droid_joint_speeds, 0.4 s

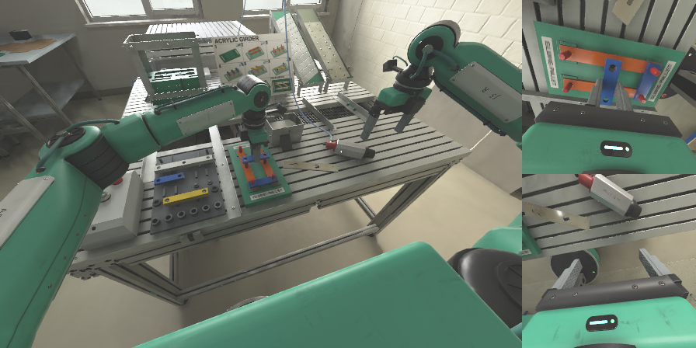R joints 79 82 -56 112 -83 112 -150, 449 -491 181, 0 -1 -100, 0 -100 1, 110. L joints 89 -3 -84 74 88 -96 -13, 575 -145 75, -1 0 -100, -100 -1 1, 25. Torso joints 493. Camera 130 -27 483, 65 -20 -74, -30 -95 0

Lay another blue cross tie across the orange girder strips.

[0.00, 0.00, 0.00, 0.00, 0.00, 0.00, 0.00, 0.00, -0.04, 0.01, -0.02, 0.02, -0.03, 0.03, 0.01, 0.99, 0.000]
